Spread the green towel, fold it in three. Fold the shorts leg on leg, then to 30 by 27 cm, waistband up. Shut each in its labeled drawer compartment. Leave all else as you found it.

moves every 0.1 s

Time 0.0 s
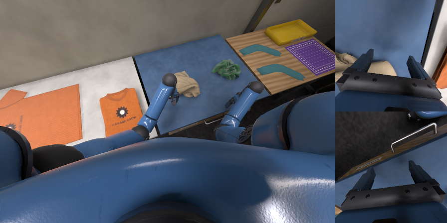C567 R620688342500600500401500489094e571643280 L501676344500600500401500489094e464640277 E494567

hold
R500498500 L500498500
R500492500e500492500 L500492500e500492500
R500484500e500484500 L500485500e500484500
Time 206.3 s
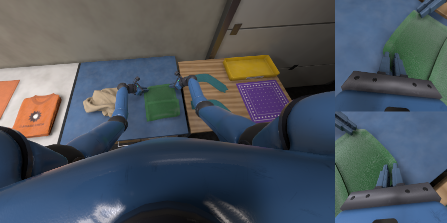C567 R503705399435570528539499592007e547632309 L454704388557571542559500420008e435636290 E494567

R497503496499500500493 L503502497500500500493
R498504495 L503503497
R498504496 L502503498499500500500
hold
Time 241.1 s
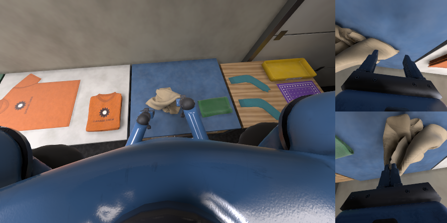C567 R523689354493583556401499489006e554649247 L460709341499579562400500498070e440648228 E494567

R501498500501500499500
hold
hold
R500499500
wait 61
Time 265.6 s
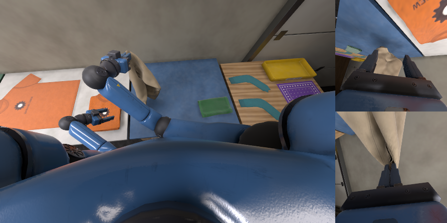C567 R451596364518541590402500520006e495624283 L399680322549571551428500569070e436649248 E494567

hold
R501499499500501500495
hold
R500500500500500500500
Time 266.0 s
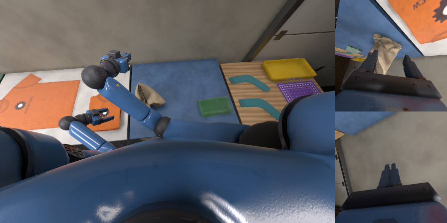C567 R451596364519541589402500521005e495624283 L398680322549571551428500569070e436649248 E494567

hold
R500500500
hold
hold
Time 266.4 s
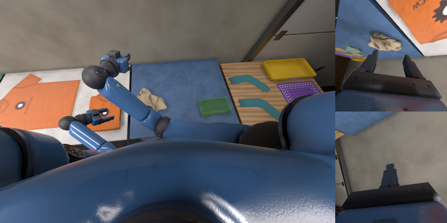C567 R452596364519541589402500521000e495624284 L398680322549571551428500569070e436649248 E494567

hold
hold
hold
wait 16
R507509497498498500540 L505500503499498501500
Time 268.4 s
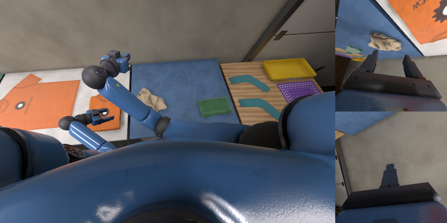C567 R451596364519541589402500521000e495624284 L398680322549571551428500569070e436649248 E494567

R515519493496496500540 L510501506497496502500
R523530489493495501540 L516501509496494503500
R529538487491493501540 L521500511495492504500
R531540486491492501540 L522501511494492504500
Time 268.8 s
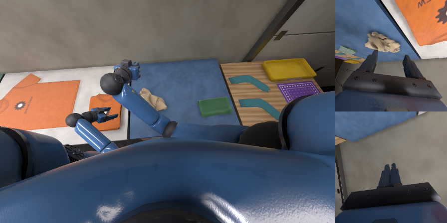C567 R461609359511549586401501512013e506633280 L405681326541576551422501562070e442649245 E494567

R529540486491492500540 L520501511494492504500
R526539487491493500540 L519501511494491504500
R524539488491493500528 L518502510494491504500
R522539488491492500500 L516502509494492504500
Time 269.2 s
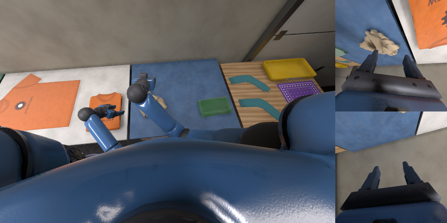C567 R473627354501561579400501500070e523643274 L413682331529583548414501551070e445649242 E494567

R521538489491492501500 L516502509495492504500
R520538490490492500500 L515502508495492503500
R518537490490492499500 L515502507494493503500
R517537490490492498500 L514501507495494503500
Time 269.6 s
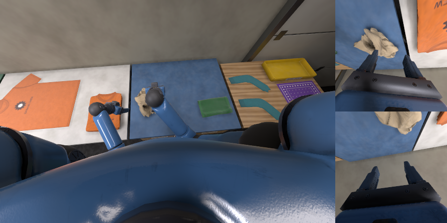C567 R481642350492570571401501489070e537648267 L419683334520588544409500541070e445649241 E494567

R516537490489491497500 L513502507495496502500
R515536490488491496500 L512503506495496501500
R514535491489491496500 L512503506495496501500
R514535491489490496500 L512503506496497501500
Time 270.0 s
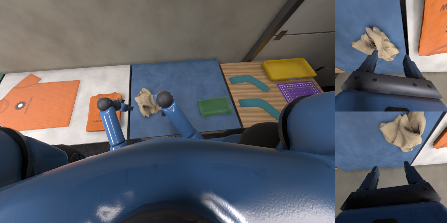C567 R488658345487582556403502475070e545649262 L425684337514591538406500534070e444649243 E494567

R514535491489490496500 L512504505496497501500
R512534491489491496500 L511504504495496502500
R511533492489491496500 L511503504495496502500
R510533492489491496500 L510504504495496501500
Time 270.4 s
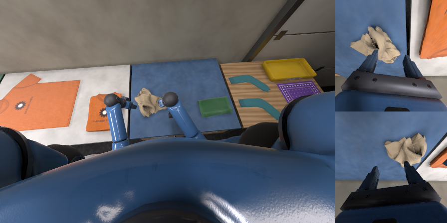C567 R493674341486591540408503460070e548649259 L431685340510594532404500529070e443649246 E494567

R509531493489491497500 L508505504495496501500
R507524495491493497500 L506504503496497501500
R504517497494495498500 L504502502498498501500
R502509498497497499500 L502501500
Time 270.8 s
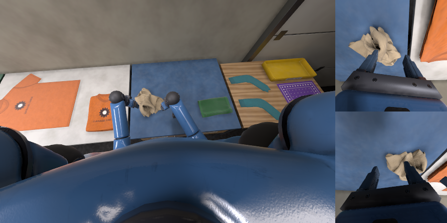C567 R497687339486596523414500449070e548649260 L434687341506596526403500523070e443649249 E494567

hold
hold
hold
hold
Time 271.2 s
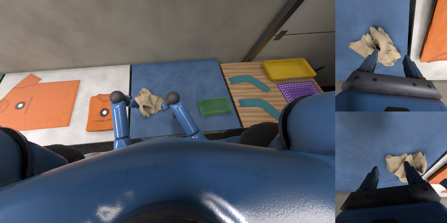C567 R497688339486597522415500448070e548649260 L434688341506596526403500523070e443649249 E494567

hold
hold
R496503501499499500472
R491506502499498499500
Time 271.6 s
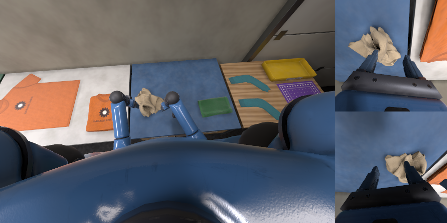C567 R496689339486597521415500447070e547649261 L434688341506596526403500523070e443649249 E494567

R487510503498496498500
R484512505498495498500
R484514505498495498500
R484515505498495499500
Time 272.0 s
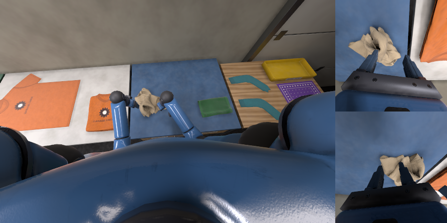C567 R489695341488598517419501441042e544648266 L434688341506596526403500523070e443649249 E494567

R486515504497495499500
R487515504497495498500
R488515504498495498500
R489516503498495498500
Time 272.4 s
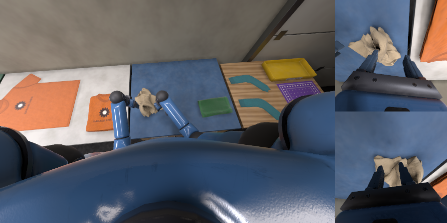C567 R484702343490599512424501435042e539647271 L434688341506596526403500523070e443649249 E494567

R490517503498495499500
R491516503498495499500
R492517502498495498500
R493517502498495498500
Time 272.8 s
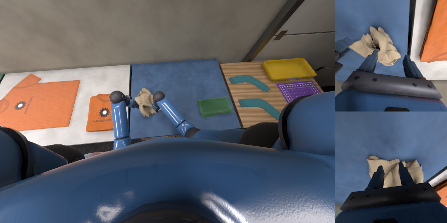C567 R480710344492599508430500429042e535645276 L434688341506596526403500523070e443649249 E494567

R495517502498495498500
R496517502498495498500
R497519501498497498500
R498521501498499498500
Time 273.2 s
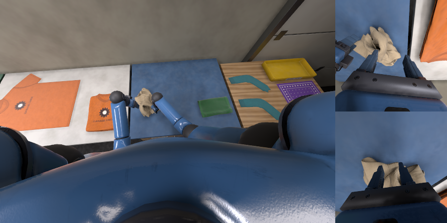C567 R478717344494600505434500425042e531643280 L434688341506596526403500523070e443649249 E494567

R499522501497500498500
R499520501497501497500
R497515504498500497500
R494511506499500498500
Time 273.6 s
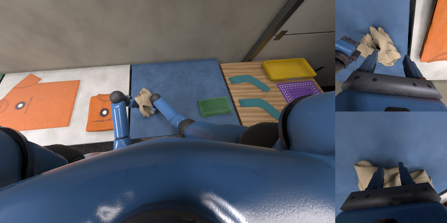C567 R477727346499600501434500425042e525640287 L434688341506596526403500523070e443649249 E494567

R492506507499500499500
R492502507
R495500504
hold
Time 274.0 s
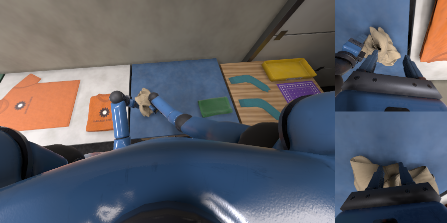C567 R474728348500600500434500425042e521636292 L434688341506596526403500523070e443649249 E494567

R500499500
hold
hold
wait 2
R500501500
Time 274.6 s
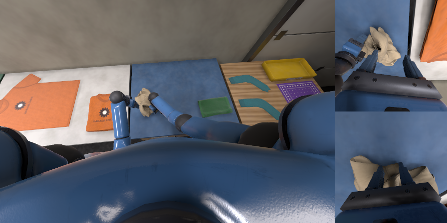C567 R474728348500600500434500425042e521636292 L434688341506596526403500523070e443649249 E494567

R500502500
R500502500
hold
R500501500
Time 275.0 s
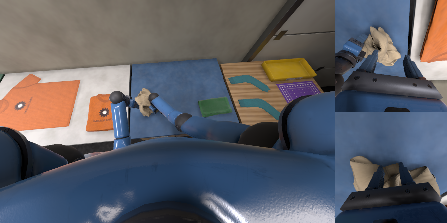C567 R474728348500600500434500425042e520635292 L434688341506596526403500523070e443649249 E494567

R500501500500500500493
R501501501
R502501502500500500490
R503501503500500500493
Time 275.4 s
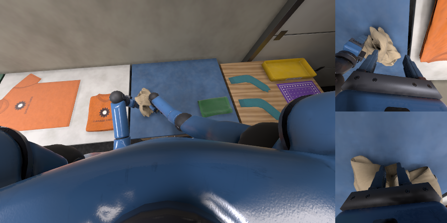C567 R474729349500600500434500425032e520635293 L434688341506596526403500523070e443649249 E494567

R503500503500500500490
R502501502
R502501502500500500495
R502501502
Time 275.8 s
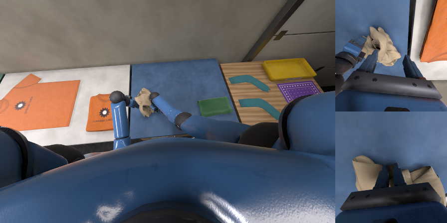C567 R476729350500600500434500425017e520635294 L434688341506596526403500523070e443649249 E494567

R503502502500500500493
R503501503
R503502502500500499494
R503502502500500499494
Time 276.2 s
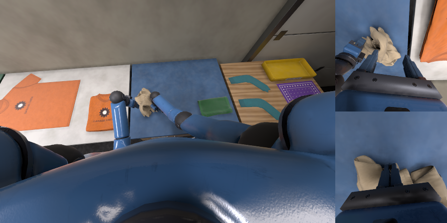C567 R476729351500600500434500425007e520634295 L434688341506596526403500523070e443649249 E494567

R503502502
R502502501
hold
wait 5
R504500498
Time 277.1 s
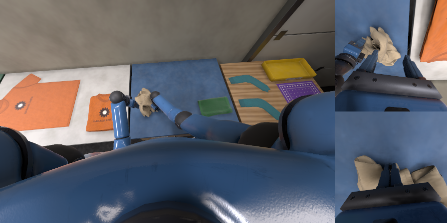C567 R477729352500600500434500425007e520634295 L434688341506596526403500523070e443649249 E494567

R507496496
R511494494
R515492493500499501500
R517491493500497501500
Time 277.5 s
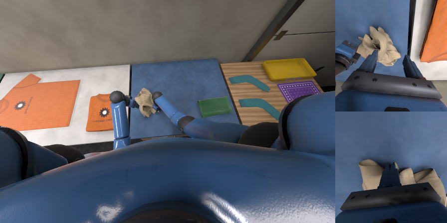C567 R481726349499600500434500425003e526639289 L434688341506596526403500523070e443649249 E494567

R517491494501496501500
R516492495501496501500
R516493495501496501500
R517493495501496501500
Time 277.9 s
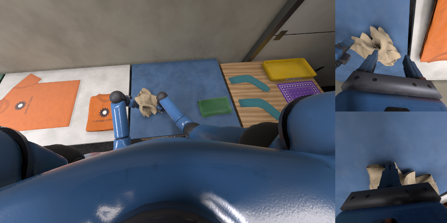C567 R487723347498600501438499421003e533643282 L434688341506596526403500523070e443649249 E494567

R519493496501496501500
R519494496501496501500
R519495496501496501500
R519495497501496501500
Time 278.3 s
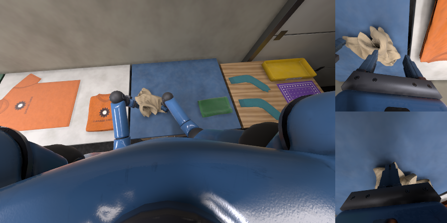C567 R497720345495600503444500417003e539646276 L434688341506596526403500523070e443649249 E494567

R520495498500496501500
R521497498500496501500
R521498499501496501500
R518499500501496501500
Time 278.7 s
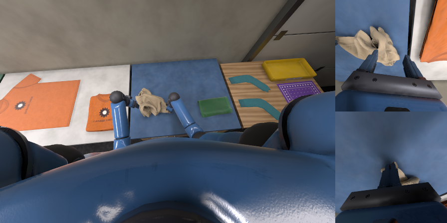C567 R505719345493600503449499414003e544648271 L434688341506596526403500523070e443649249 E494567

R513499500
R506499500500499500500
R502500500
R500500500
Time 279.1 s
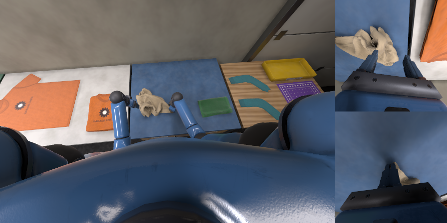C567 R509718345492600504452499412003e545648270 L434688341506596526403500523070e443649249 E494567

hold
hold
hold
R500494501501499500500 L500499499501501500500
R500488502503498499500 L500499498502502499500
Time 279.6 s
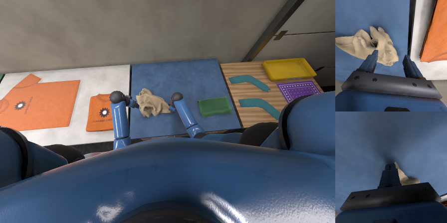C567 R509717345492600504452500412003e545648270 L434687341506596526403500524070e443649249 E494567

R499482502504498499500 L499500497503503499500
R498477503504497499500 L499499496504503499500
R498475504505496498500 L500499495504503498500
R498475505505496498500 L500500495504504498500
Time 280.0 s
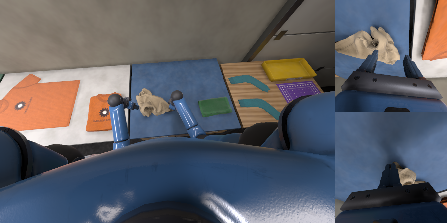C567 R509708347494599511457507410003e546648268 L434687340510595531404501528070e444649245 E494567

R497475505505497498500 L500500496505504498500
R497475505505497498500 L501500497505504499500
R498475506505497498500 L501500497504504499500
R497475506505496499500 L500500496504503498500
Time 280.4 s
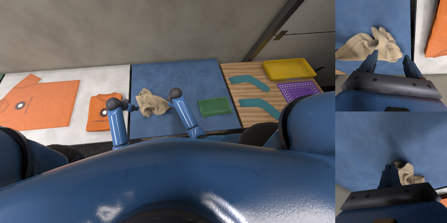C567 R508697349496598518461515409003e545648267 L434687338514592537406500535070e445649240 E494567

R497475506505496499500 L501500496505503498500
R497476506505497498500 L501499497505504499500
R496476506505497498500 L501500497504504498500
R496476507505497499500 L501500497503503498500
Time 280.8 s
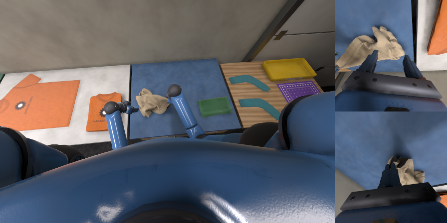C567 R506686352497597526467524409003e544648268 L435687337519589542408500540070e446649236 E494567

R496476507505497499500 L501501497503503499500
R496476507505498499500 L502501497503503499500
R496476507505498500500 L502501497503503498500
R495476508505498500500 L502501497503503498500
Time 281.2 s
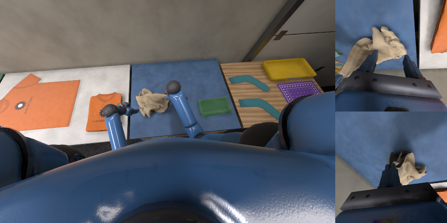C567 R504675355497594533471531409003e543648270 L435688335523586545410501544070e447649234 E494567

R495476508505498499500 L502501497502503499500
R495476508505498499500 L502502497502503499500
R494476509505498500500 L502502497503503498500
R495476509505497500500 L503502497503503498500
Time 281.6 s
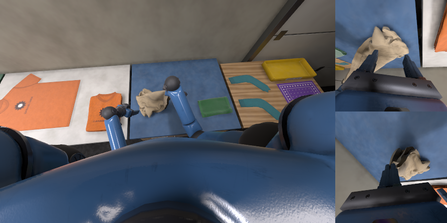C567 R502666358497592539473537411003e540647274 L436689334526584547412501548070e448649232 E494567

R495475509505497499500 L503502497502503499500
R494476509505498499500 L503503498502503499500
R493476510505498500500 L503503498503503498500
R493476510505498500500 L503503498503503498500
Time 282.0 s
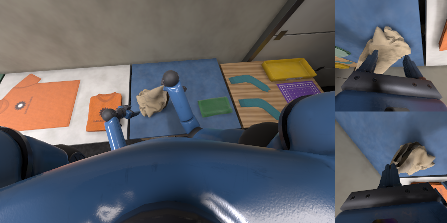C567 R499654363495588547478545413003e537645278 L438690333531581549415501552070e449648230 E494567

R493476510506498499500 L504503498503503498500
R493477510506498499500 L504503498503503499500
R493476511505498500500 L504503498502503499500
R494477510505498500500 L504503498502502498500
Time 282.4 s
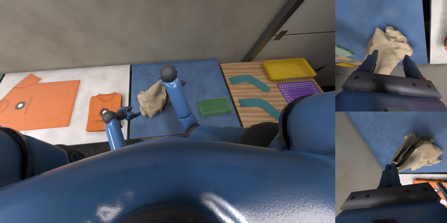C567 R496643368494584554481552417003e533643283 L439692332535579551417500556070e450648229 E494567

R495481509504498499500 L503502499502502498500
R496487506503498499500 L502502499
R497493503502499500500 L501501499501501500500
hold
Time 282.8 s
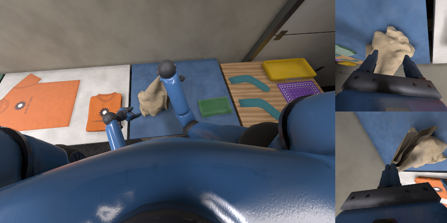C567 R494638371494582557483556419003e531641286 L440693332538577552419500558070e451648228 E494567

hold
hold
hold
hold
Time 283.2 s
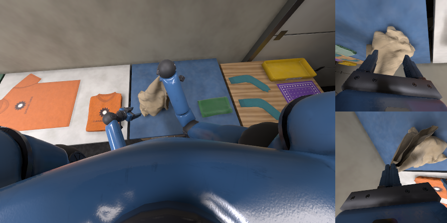C567 R494638371494582557483556419003e531641286 L440693332538577552419500558070e451648228 E494567

hold
hold
hold
hold
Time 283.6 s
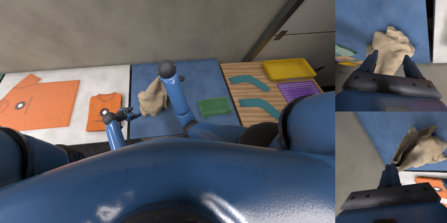C567 R494638371494582557483556419003e531641286 L440693332538577552419500558070e451648228 E494567

hold
hold
hold
hold
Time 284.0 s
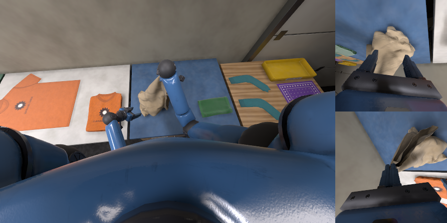C567 R494638371494582557483556419003e531641286 L440693332538577552419500558070e451648228 E494567

hold
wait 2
L501499500
R501503502 L506500498499498501500
R502508504500501501500 L511500496498496501500
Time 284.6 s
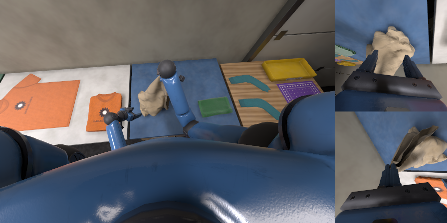C567 R494639371494582557483556419003e531641286 L442693331536578552418501557070e451648227 E494567

R504513506500502501500 L518501494496495502500
R506516509500502501500 L523501493496493502500
R506518511500502502500 L524501493496492502500
R505518511 L523501494496493503500
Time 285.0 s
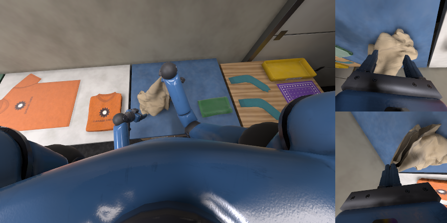C567 R496646376494582557479555419003e533642285 L452693329528582550412501547070e448647221 E494567

R505517511500502501500 L523502495495493503500
R506517512500502501500 L522502496495492502500
R506517513500502502500 L522502498495492502500
R507516513 L522503499495493502500
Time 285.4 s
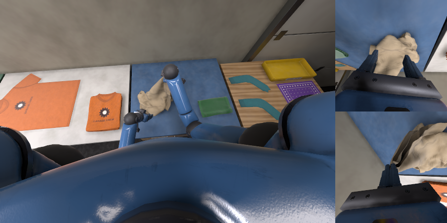C567 R499654381494582557476554419003e535643285 L462694328518587546407500537070e442647220 E494567

R507516514500502501500 L521503500495493502500
R507516514500503502500 L521503501495492502474
R508515514501503502500 L521504502495492501500
R508515515501503502500 L520505502495493500500
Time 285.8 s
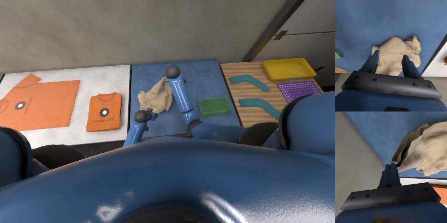C567 R502662388494582557471554421003e537643286 L471696328511590542403500525056e439648227 E494567

R508514516500503502500 L520506503495493500500
R508514516500503502500 L520507505495493501500
R509514517500503502500 L519508505495493501500
R510514517500503503500 L519508506495493500500
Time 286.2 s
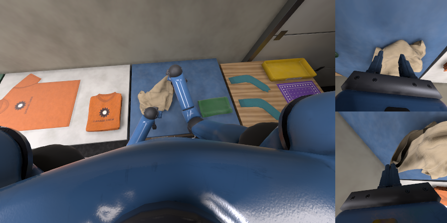C567 R506668396494582557466552422003e537641290 L480700330506593535401501514044e441649236 E494567

R510514517500503503500 L519509507495493500500
R510514518500503502500 L518509508495493501500
R511513519500503502500 L517510509496493501500
R511512519500503502500 L516510509496493500500
